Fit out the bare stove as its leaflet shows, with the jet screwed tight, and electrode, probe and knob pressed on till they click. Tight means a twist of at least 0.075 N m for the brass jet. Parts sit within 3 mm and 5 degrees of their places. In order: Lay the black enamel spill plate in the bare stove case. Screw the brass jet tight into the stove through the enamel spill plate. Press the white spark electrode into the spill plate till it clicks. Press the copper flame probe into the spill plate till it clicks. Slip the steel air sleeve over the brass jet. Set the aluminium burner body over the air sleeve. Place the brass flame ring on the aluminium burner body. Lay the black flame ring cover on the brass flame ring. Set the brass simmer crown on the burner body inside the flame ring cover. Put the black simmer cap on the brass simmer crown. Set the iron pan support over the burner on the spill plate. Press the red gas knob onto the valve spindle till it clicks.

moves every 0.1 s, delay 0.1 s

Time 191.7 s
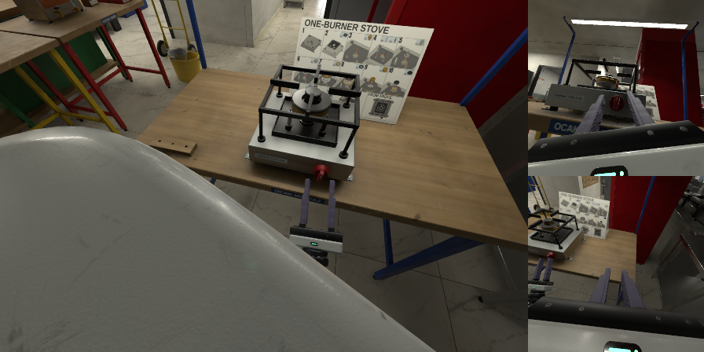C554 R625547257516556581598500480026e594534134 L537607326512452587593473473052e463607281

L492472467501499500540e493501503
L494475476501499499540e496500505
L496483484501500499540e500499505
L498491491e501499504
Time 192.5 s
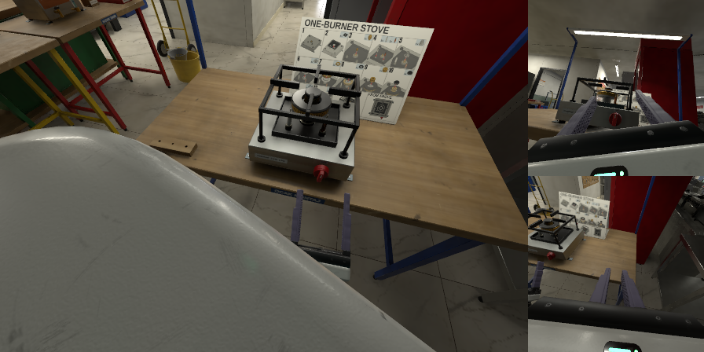C554 R625546257516556581598500480026e594534134 L533596312511451587592473473096e460607283

L500500500
hold
hold
hold
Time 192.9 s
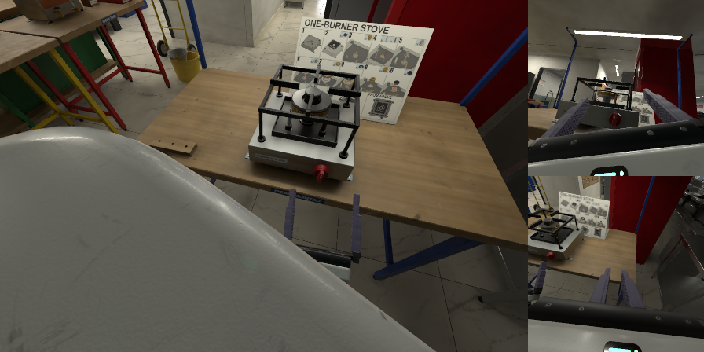C554 R625547257516556581598500480026e594534134 L533596312511452587592473473128e460607283

hold
hold
hold
hold
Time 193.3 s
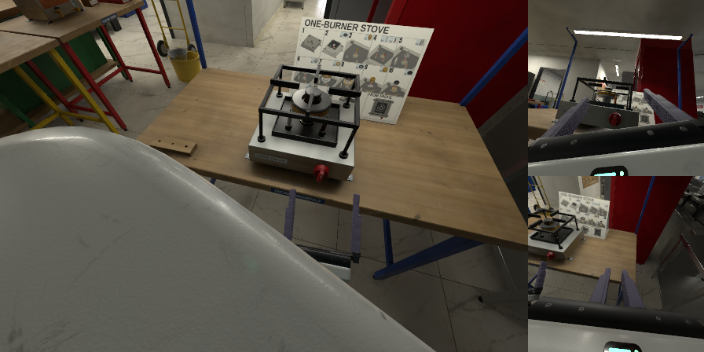C554 R625547257516556581598500480026e594534134 L533596312511452587592473473128e460607283

hold
hold
hold
hold
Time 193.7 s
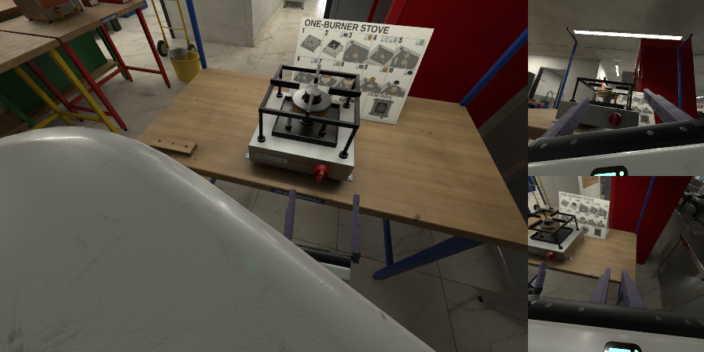C554 R625547257516556581598500480026e594534134 L533596312511452587592473473128e460607283

done
